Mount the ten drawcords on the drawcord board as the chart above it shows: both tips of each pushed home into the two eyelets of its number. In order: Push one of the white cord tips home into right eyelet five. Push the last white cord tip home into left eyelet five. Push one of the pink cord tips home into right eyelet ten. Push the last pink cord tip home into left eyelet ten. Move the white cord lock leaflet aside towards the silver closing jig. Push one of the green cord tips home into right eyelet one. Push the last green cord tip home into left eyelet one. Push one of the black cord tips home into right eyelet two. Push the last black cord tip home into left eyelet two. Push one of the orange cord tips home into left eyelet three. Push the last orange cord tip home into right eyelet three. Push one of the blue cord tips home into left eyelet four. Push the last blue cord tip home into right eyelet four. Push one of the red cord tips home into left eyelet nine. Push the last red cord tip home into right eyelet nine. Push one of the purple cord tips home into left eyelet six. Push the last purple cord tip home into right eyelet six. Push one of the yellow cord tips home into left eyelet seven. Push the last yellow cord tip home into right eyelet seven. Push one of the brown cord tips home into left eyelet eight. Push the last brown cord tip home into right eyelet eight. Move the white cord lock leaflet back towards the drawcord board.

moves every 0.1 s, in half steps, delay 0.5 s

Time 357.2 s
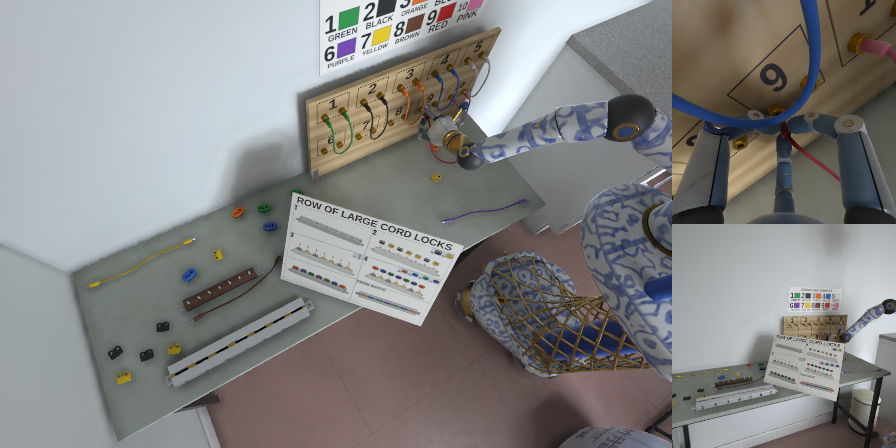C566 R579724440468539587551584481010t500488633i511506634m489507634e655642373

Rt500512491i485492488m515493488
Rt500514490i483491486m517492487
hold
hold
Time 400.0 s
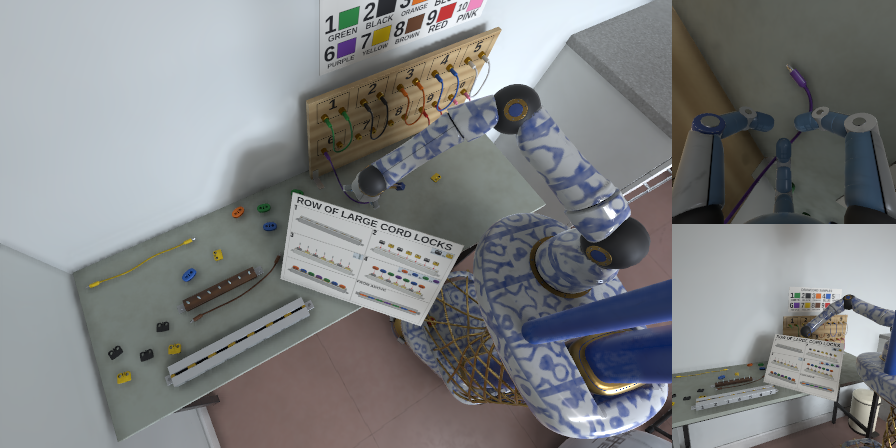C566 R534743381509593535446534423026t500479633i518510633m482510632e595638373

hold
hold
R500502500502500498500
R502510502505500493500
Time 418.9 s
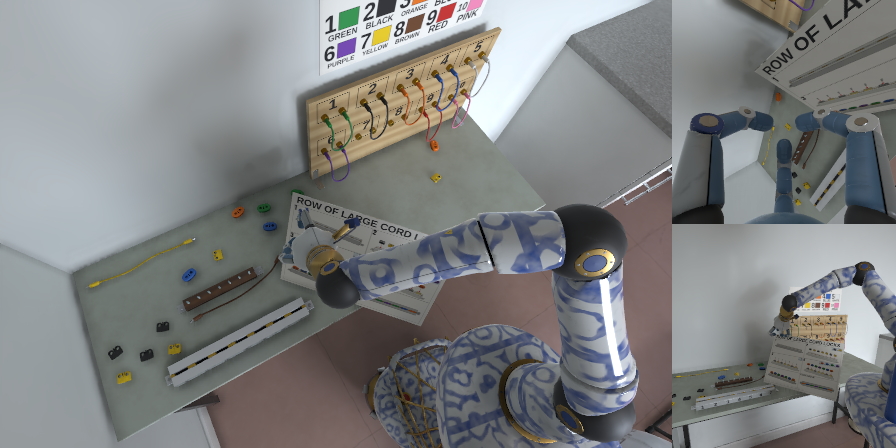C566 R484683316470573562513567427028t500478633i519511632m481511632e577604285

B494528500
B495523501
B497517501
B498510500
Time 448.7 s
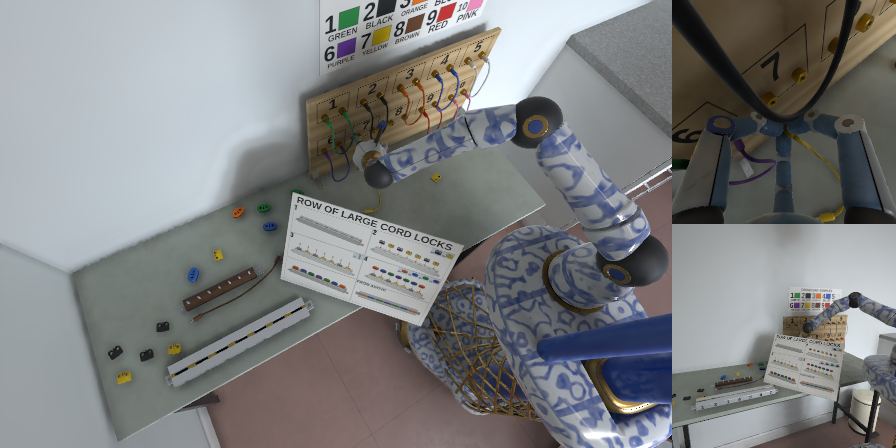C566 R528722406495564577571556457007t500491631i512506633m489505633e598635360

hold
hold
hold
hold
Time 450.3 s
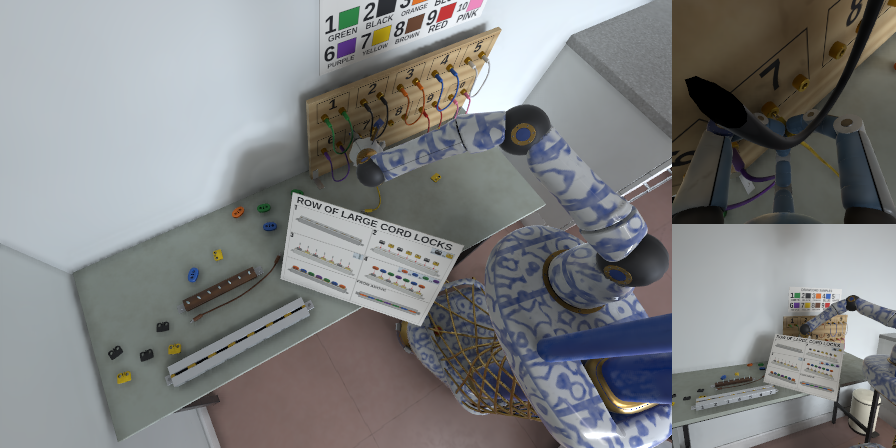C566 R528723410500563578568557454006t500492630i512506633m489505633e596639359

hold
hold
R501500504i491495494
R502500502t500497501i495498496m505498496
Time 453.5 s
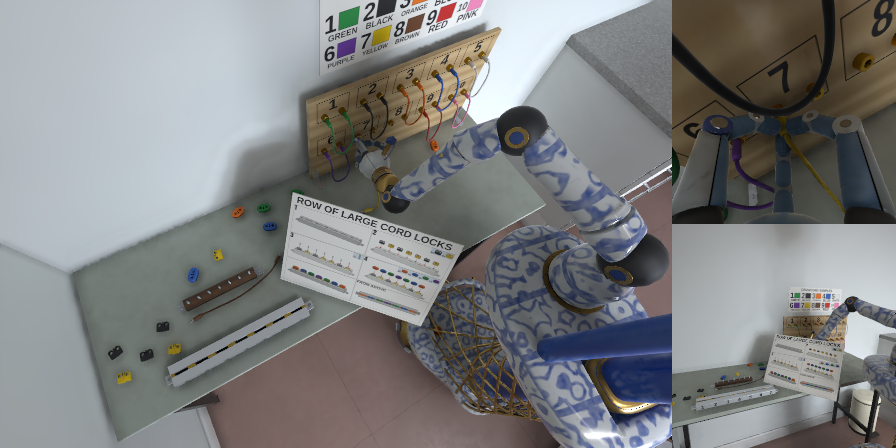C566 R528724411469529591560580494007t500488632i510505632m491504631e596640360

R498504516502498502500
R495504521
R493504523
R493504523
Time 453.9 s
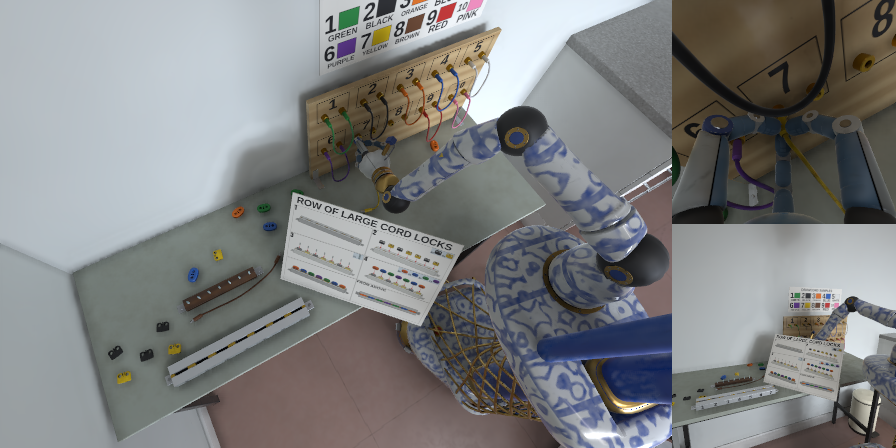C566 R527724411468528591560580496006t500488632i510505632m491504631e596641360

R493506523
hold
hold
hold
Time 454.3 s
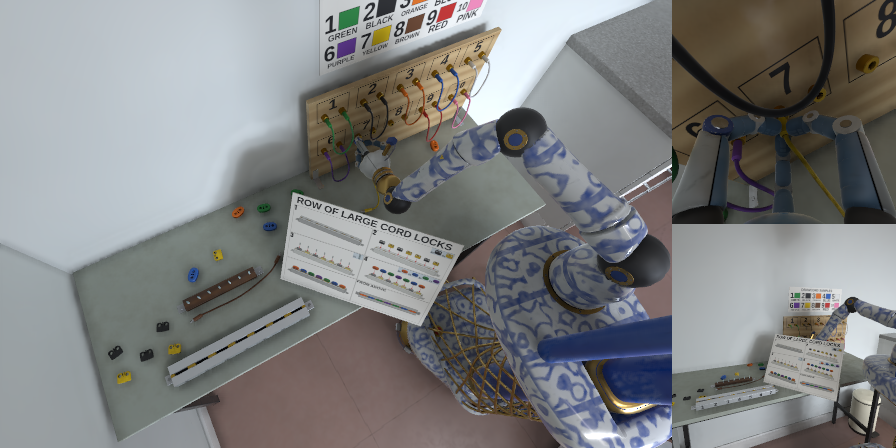C566 R527724412466526591558581498006t500488631i510506631m491504631e596641360

R496504517t500510494i486491490m513493490
Rt500504498i494497497m505497497
R498504512t500499500i499500500m500500501
R499504510t500498500i501500500m499500500
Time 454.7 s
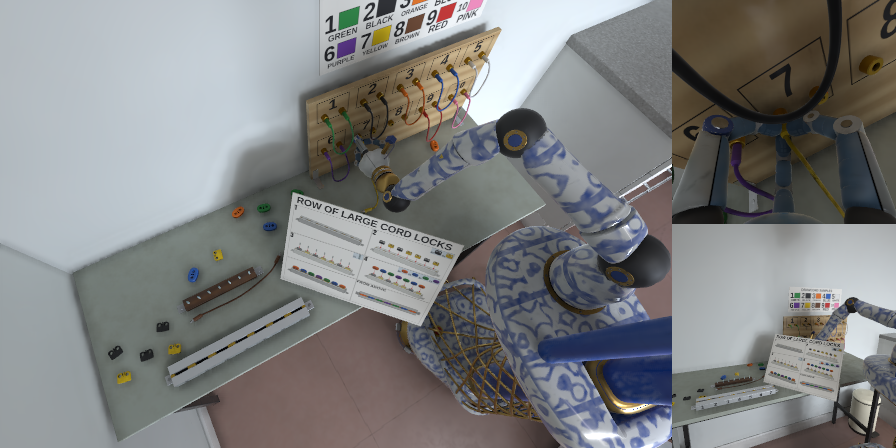C566 R527724413466526590558581498006t500488631i510506631m491505631e596642360

R501504506t500497500i501500500m499500500
R504502497i502501500m498501500
R508500487t500494501i505503500m494504500
R510500482t500493502i506503501m493505501e502498502
R513500476t500495502e502498502
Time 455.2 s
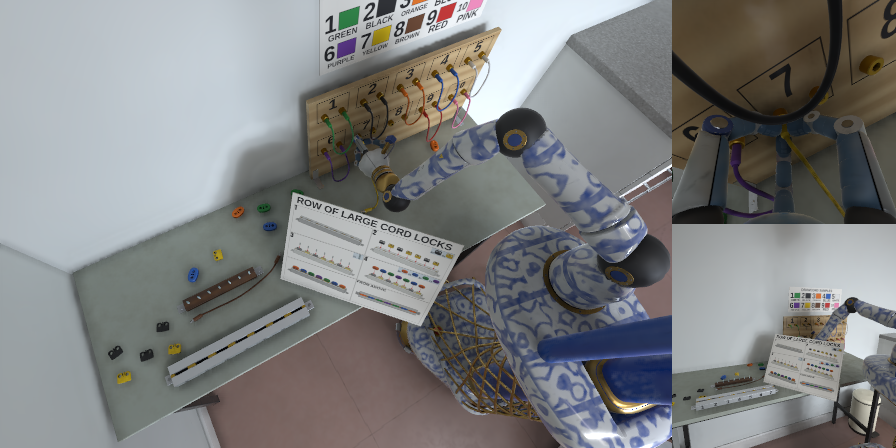C566 R527724413467526590558581498008t500488630i510507632m490505631e596642361

R518502471
R522508469492500499500
R526516472483500496500
R527522478470502502500
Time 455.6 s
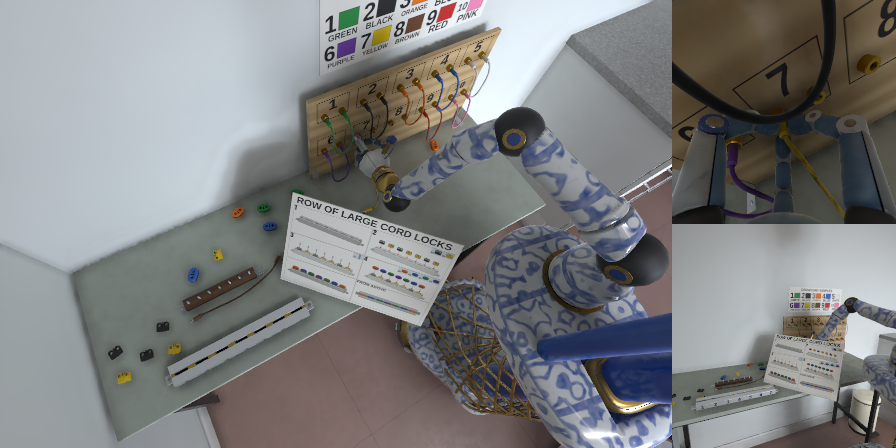C566 R528725412467527591559581498016t500483631i513508632m487507631e596641361

R525522480457504510500
R523512480443514527500e564464535
R521500479433526542500e577466541
R517488475427540551500e583468540
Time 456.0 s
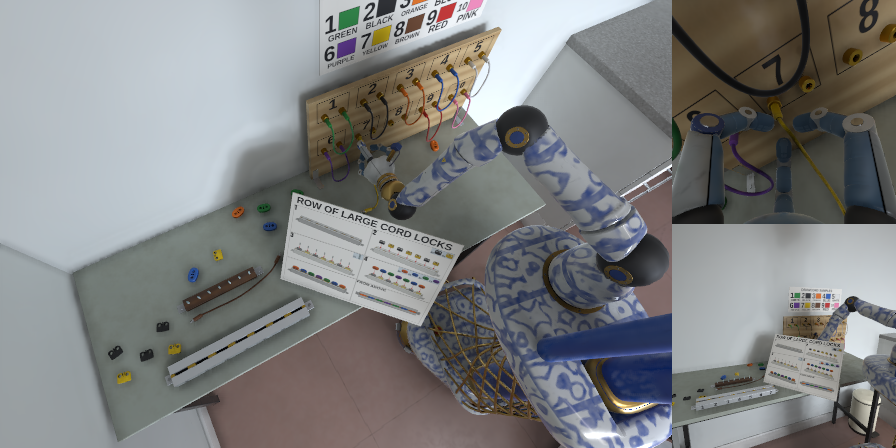C566 R532726406467530589559581495025t500479633i517510632m482510632e597638361

R514480472423552556500e582474536
R512474472423560554500e579482531
R512474472422566548500e577490529
R512476472421572542500e569500526
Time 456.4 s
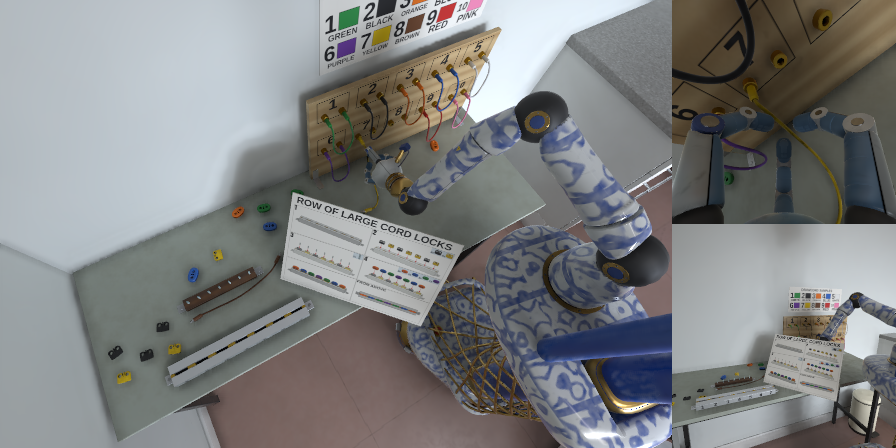C566 R537730400467554577547581464025t500479633i517510632m482510632e609632367

R510476472420574536500e562508525
R510478470421578528500e554518524
R510476472422582522500e548526525
R510478470423584513500e536530523
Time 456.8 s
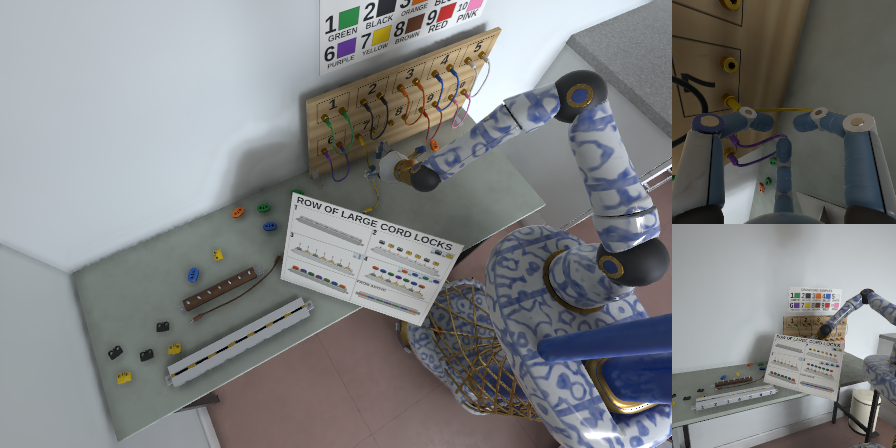C566 R540726394467578554494555417025t500479633i517510632m482510632e626627374

R512478472424584505500e527532520
R510482472427584497500e516532516
R508488475430586490500e510530513
R507498479439586487500e501520508
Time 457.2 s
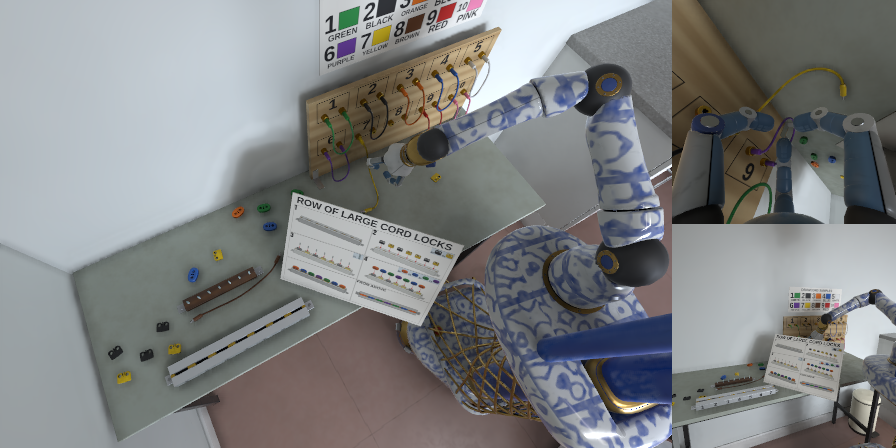C566 R542721387469592523439499421025t500479633i517510632m482510632e637630379

R506512483449588483500e496510503
R503524490461588480500e490500497
R499532494469588478500e483492494
R497534496475588479500e483488492
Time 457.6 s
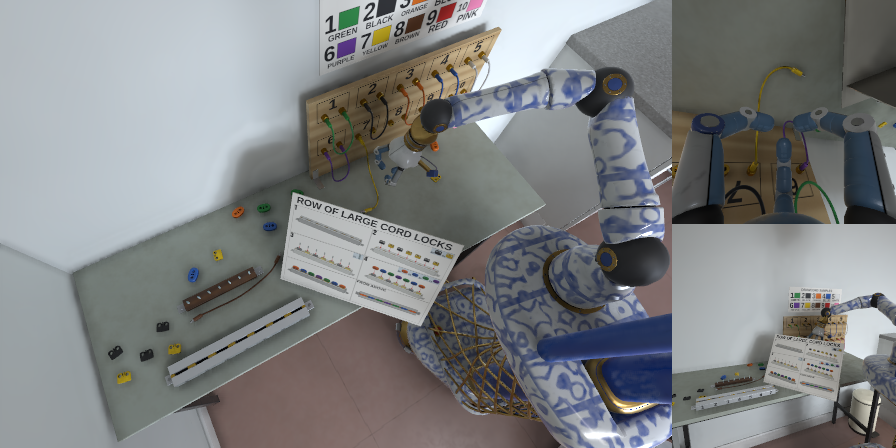C566 R544717380472596491406471480025t500479633i517510632m482510632e641636382

R499536496475590479500
R499536496474590477500
R500536498474588477500
R500536498474588477500e476492489
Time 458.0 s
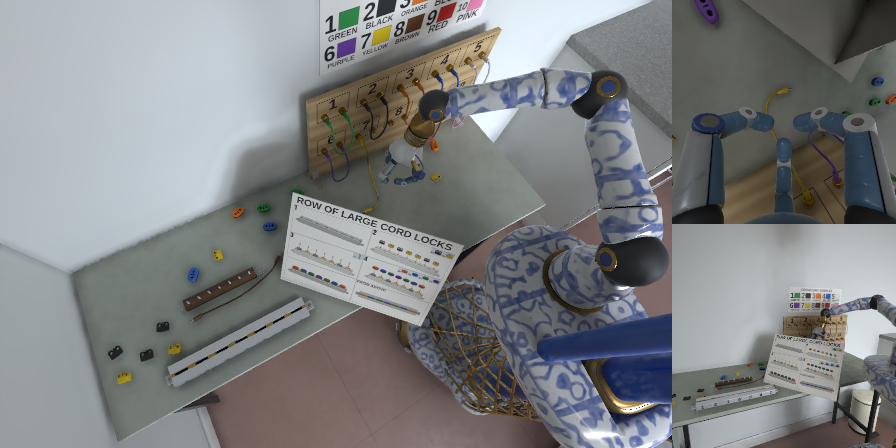C566 R545720376473593476414488549025t500479633i517510632m482510632e639636382

R499534496475590479500e478494491
R499536496477590479500e474492490
R499536496476588477500
R499532496477580479500
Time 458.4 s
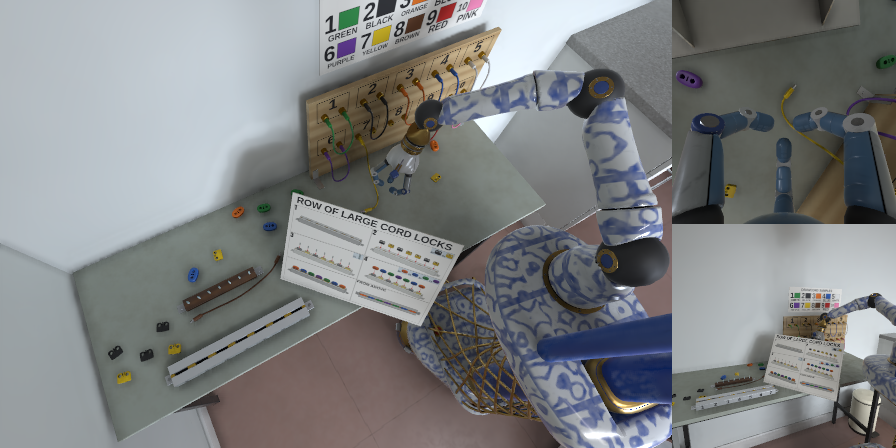C566 R545728376473593476462513591025t500479633i517510632m482510632e634633379

R500526498482568485500
R500518498488548488500
R500512498491530493500
R500506498495514497500
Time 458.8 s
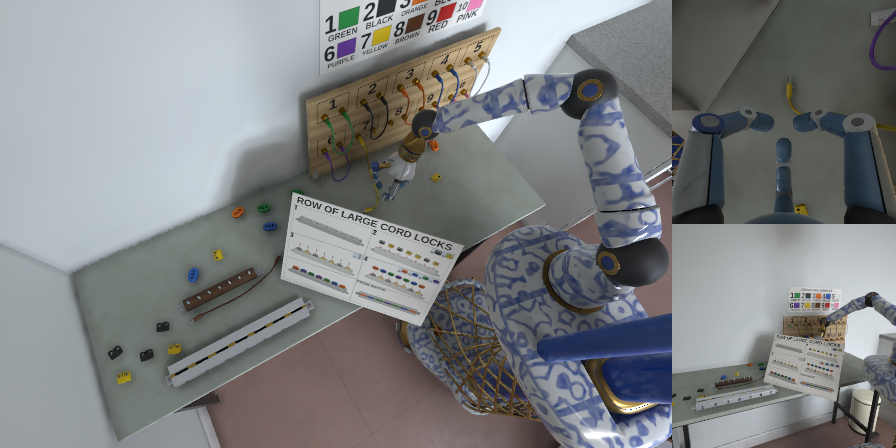C566 R545736375473593476528532591025t500479633i517510632m482510632e628632377

hold
hold
hold
R498498500500510502500
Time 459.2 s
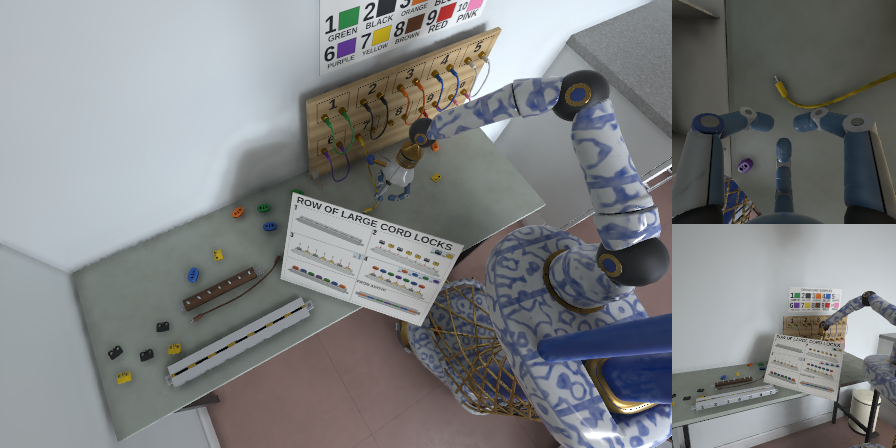C566 R545741374473593476567536565025t500479633i517510632m482510632e624632375

R493498497499522506500
R489498494495534509500
R487498494494542511500
R489498494494538511500
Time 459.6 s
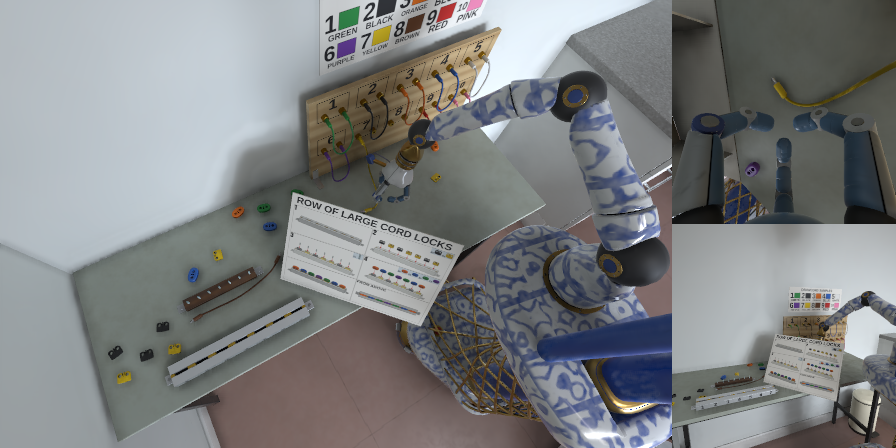C566 R544742374473593476569536562025t500479633i517510632m482510632e623632375

R491500495495526509500
R496500499497514505500
hold
R500500500
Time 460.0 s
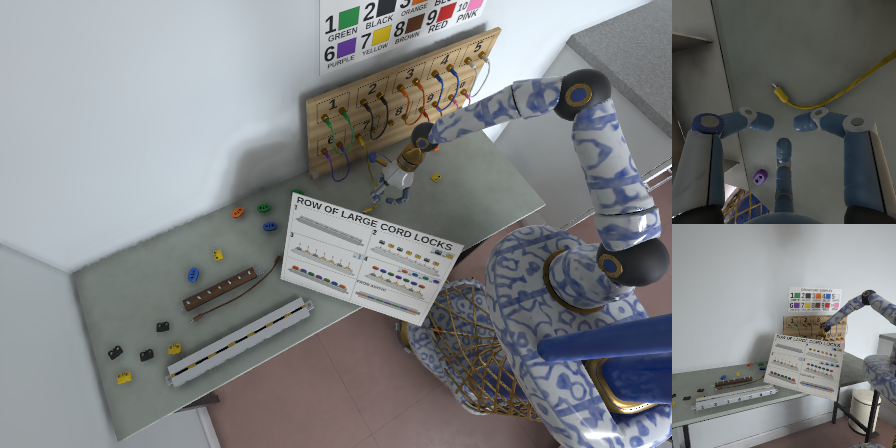C566 R543741374465591479578541547025t500479633i517510632m482510632e624628374

hold
R500502498
R495510497499500504500
R489522494499500506500
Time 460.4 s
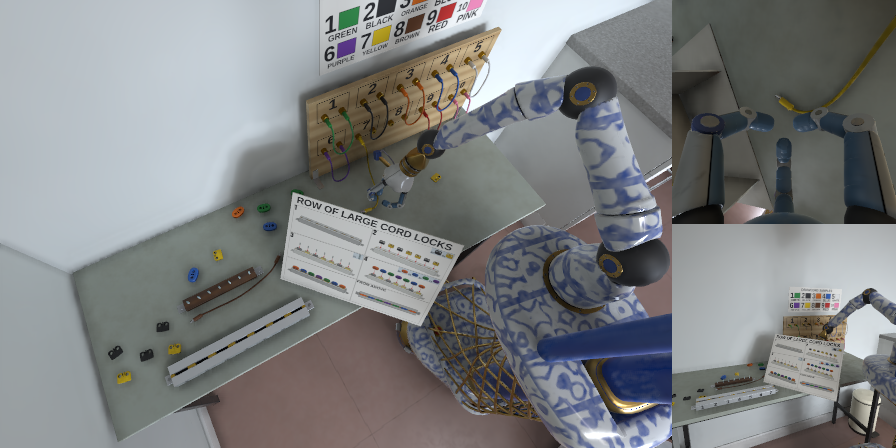C566 R541741373457589483583546532025t500479633i517510632m482510632e624627373

R479536493497500510500
R474546490496500513500
R478544491496500511500
R485536492499500506500
R491528493501500504500
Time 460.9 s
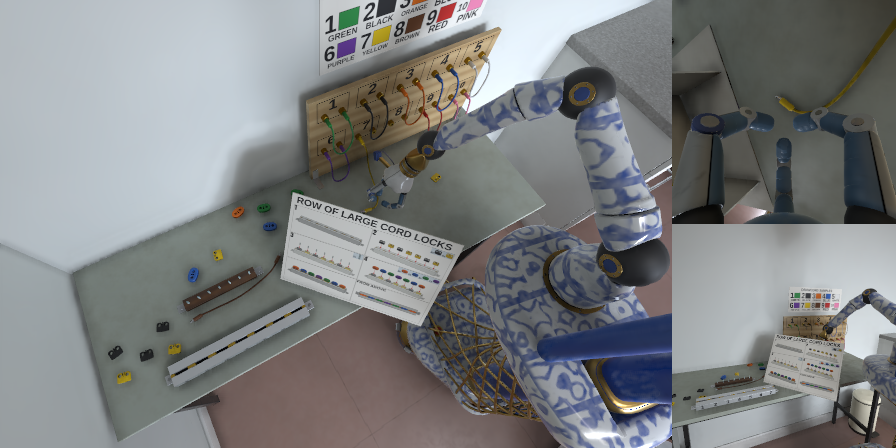C566 R540743372456588482582547532025t500479633i517510632m482510632e624630375

R495522497
R498514500
R498510500
hold
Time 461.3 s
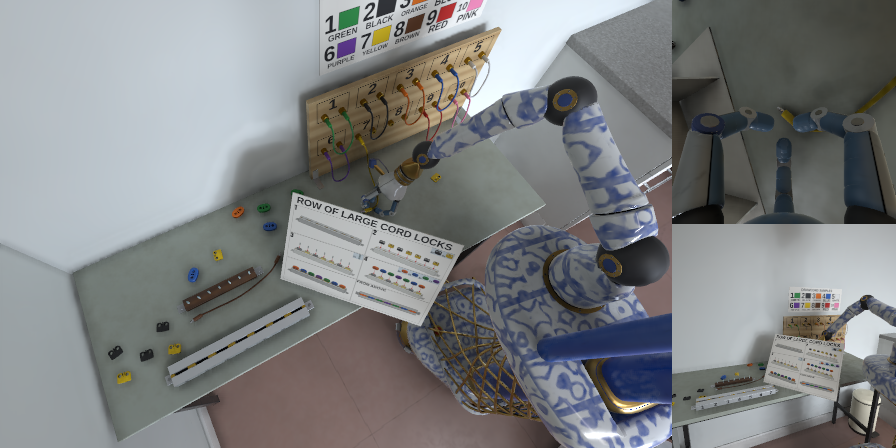C566 R535751371450584480578554531025t500479633i517510632m482510632e623640378

Rm500501501
R498504498i501501501
hold
Ri501502501m501502502
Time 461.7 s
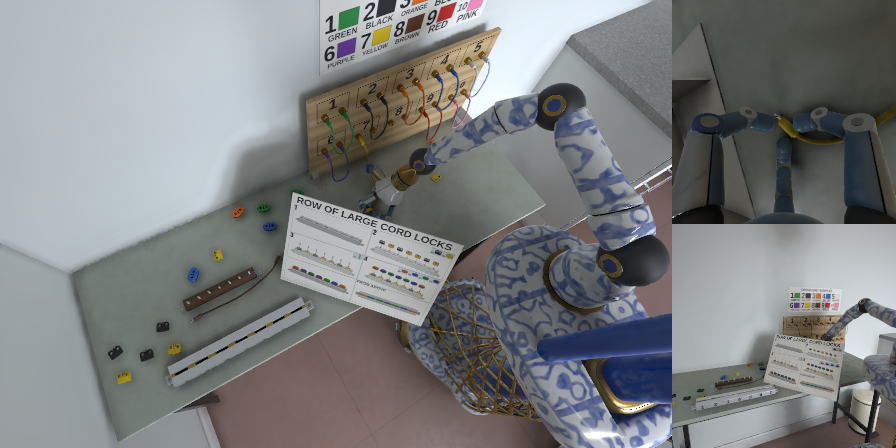C566 R534755370449584480578555531025t500479633i517510632m482510632e622643379

R500500500
R500496500t500503500i498500501m502501501
R500498500t500505500i496498500m505499500
R500502500t500505500m505498500
R500504500t500505500i495497500m505497500
R500506500t500504500i496497500m504497500
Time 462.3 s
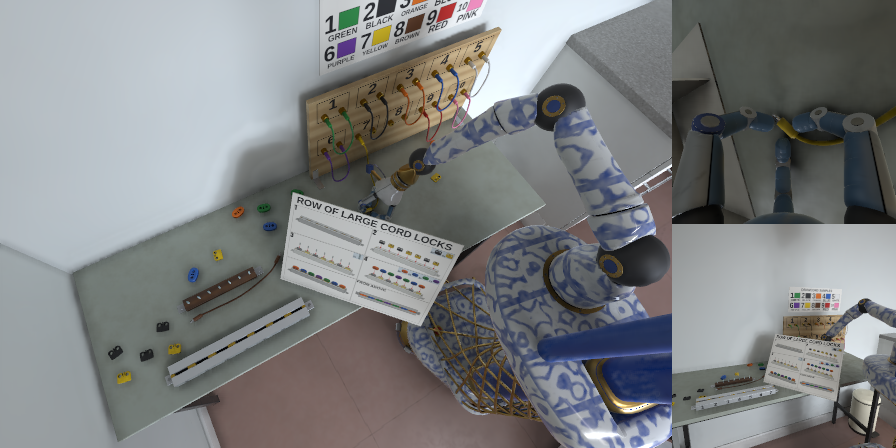C566 R534755370449584480578554531025t500479633i517510632m482509632e622643379

R500506500t500504500i496497500m505498500
R500506500t500504500i495497500m505498500
Rt500500499i498500499m502500499
Rt500503497i496498496m505499496
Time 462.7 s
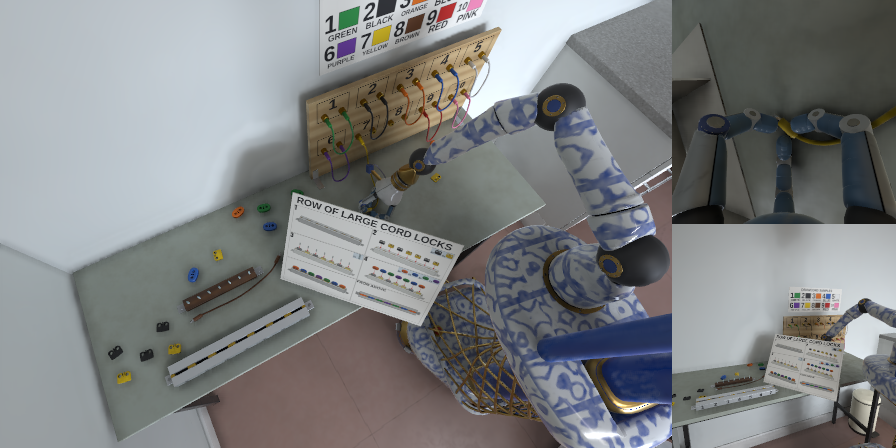C566 R534756370449584480578555531015t500485633i514508633m487507633e622643379

R498500500
R498488500500500498500i495498496e504494499
R496472503503500492500m506499496
R497460507508500483500i493497496m507498495
R495460509509500478500t500502500i492497495m508498495
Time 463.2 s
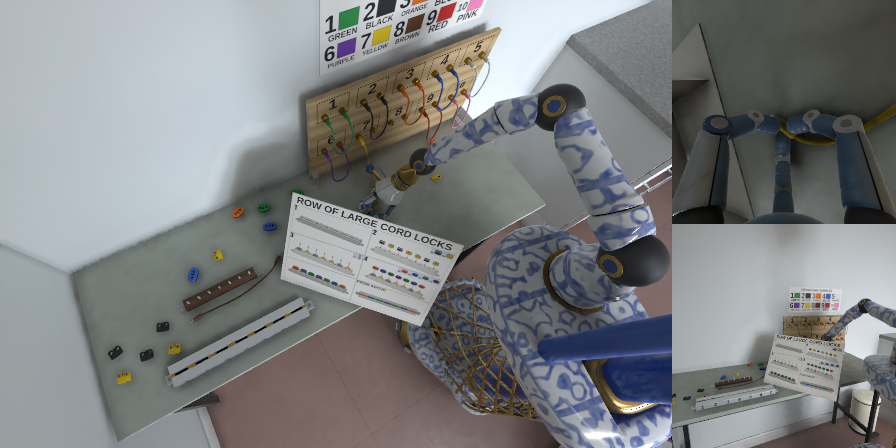C566 R534756370449584480578555531010t500486632i511506633m488505633e622643379

R493468509507500479500m509497494
R495480507504500487500i491497494
R498492502
R500500500502500498500
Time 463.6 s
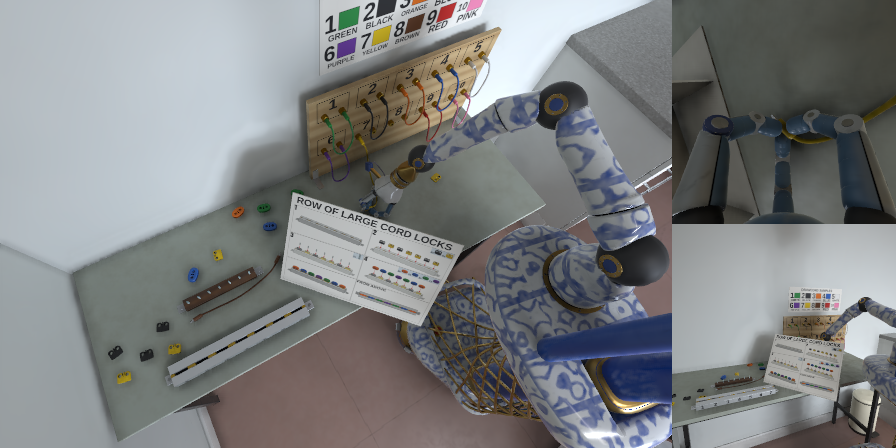C566 R534751371454587482581549532008t500489630i511505632m489505632e619637376

R500500500
Rm510497493
hold
R500498502504492501500i491498494
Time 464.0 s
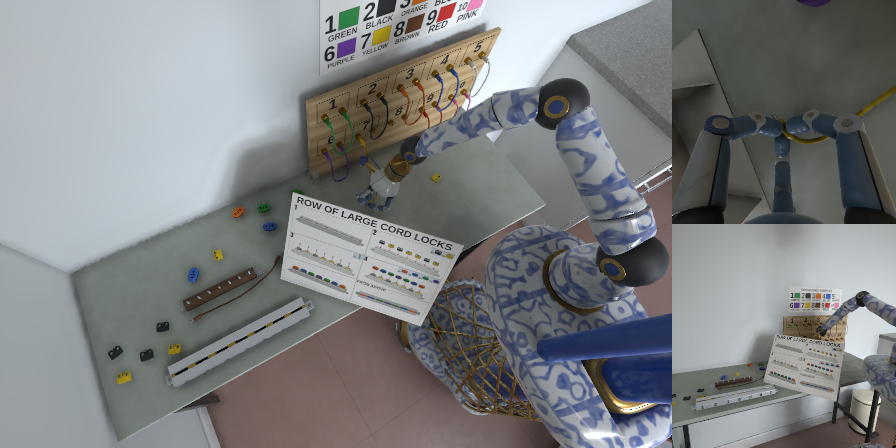C566 R533747372463592485585540534008t500489631i511505632m489505632e614632370

R500498502510482503500
R501496504521462503500m510498493
R499494506529444504500t500501500
R499492508537428505500
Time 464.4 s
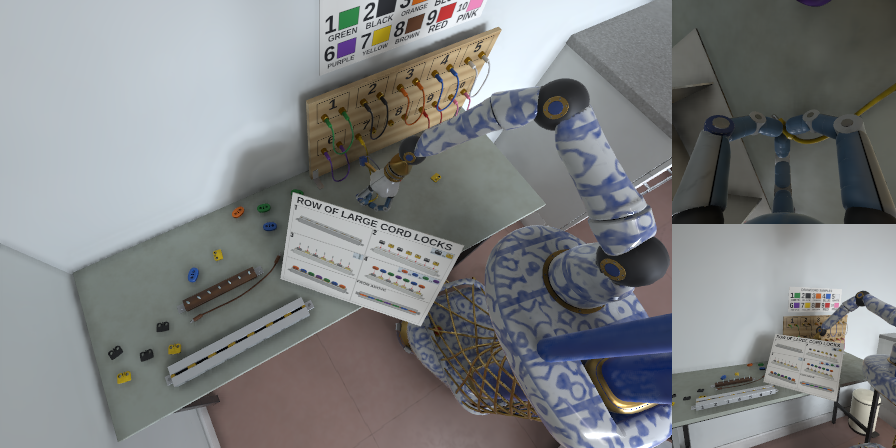C566 R533747372464592486586539534007t500490631i511505632m489504632e613632370

R500490512543418504500i490498494
R500490512545414504500e502494498
R499490510544412500500e502496500
R499490510544412498500e500496498
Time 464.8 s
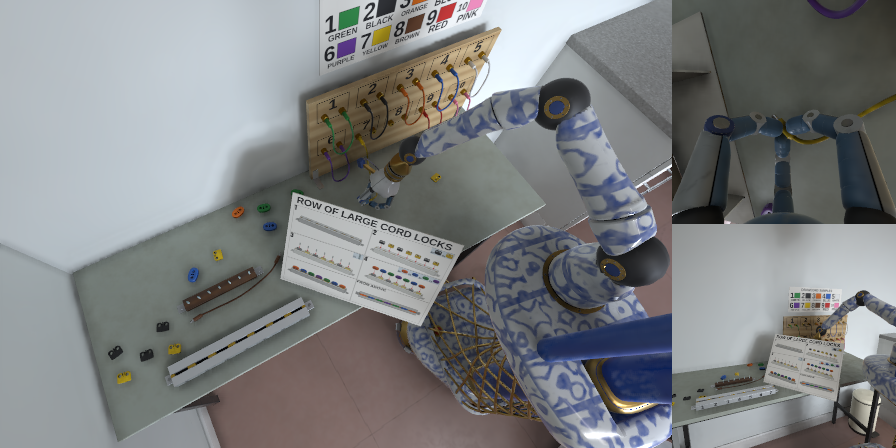C566 R533746373465593489572535560007t500490631i511505632m489505632e613631369

R499490510544412496500t500500501e499494496
R497492510544412494500e497496496
R498490512543412492500
R500490512543412488500
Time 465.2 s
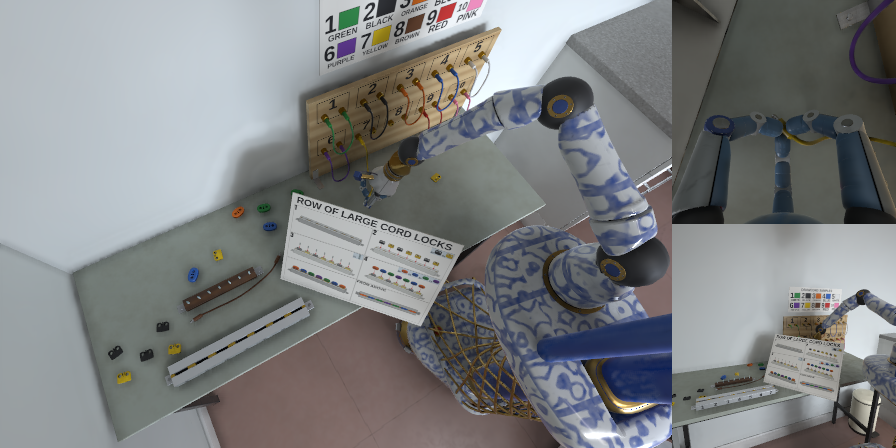C566 R533744376466594497520510597007t500490631i511505632m489505632e613629369

R499490510540412486500i490499494
R497490510540412484500
R497490510540412484500e500500498
R500490514541412480500e500498498
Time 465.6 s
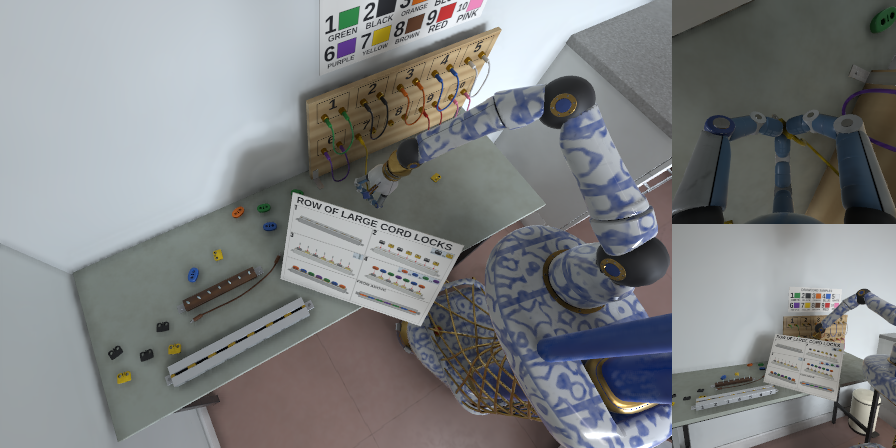C566 R533743378468595506456479588007t500490631i511505632m489505632e613628368

R505490519543414477500t500499501m511498492e497496496
R506486525543414474500i490499493
R509486531544414469500
R511484535545416465500
